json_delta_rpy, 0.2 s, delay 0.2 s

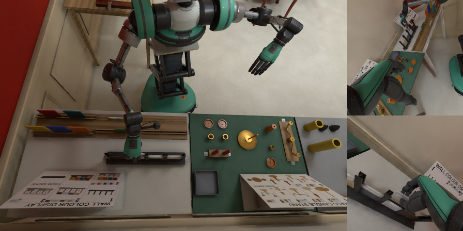R 629 -361 148, 7 -3 -100, 96 -26 8, 8, tips 15 35 123, 23 58 126, 6 58 125, -10 43 56, -22 42 51. L 347 333 308, 0 -1 -100, -58 81 -1, 90, tips 15 6 125, 21 -99 125, 4 -99 125, -12 -100 122, -28 -100 105. Base. Camera 788 -321 1083, -31 18 -93, 26 96 10

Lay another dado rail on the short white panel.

{"right": {"position": {"x": -0.2, "y": 0.3, "z": -4.9}, "rotation": {"roll": 0.3, "pitch": -0.5, "yaw": 0.0}, "grip": 0.00}}
